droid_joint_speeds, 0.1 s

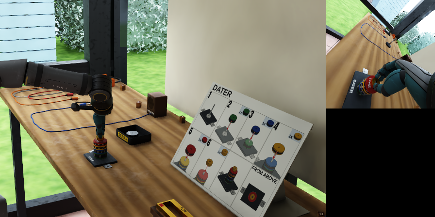R joints 57 23 25 83 28 72 -90, 468 -177 890, 0 0 -100, 67 74 0, 11, tips 12 28 103, 21 51 104, 6 54 105. Torso joints 369. Base. Camera -360 -1284 1459, 67 67 -33, 71 -70 4

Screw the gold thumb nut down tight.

[0.02, -0.11, -0.02, 0.14, 0.07, -0.15, 0.11, 1.00, 0.009, 0.016, -0.008, 0.000, 0.000, 0.000, -0.005, -0.012, -0.010, -0.001, 0.000, 0.000, 0.00]
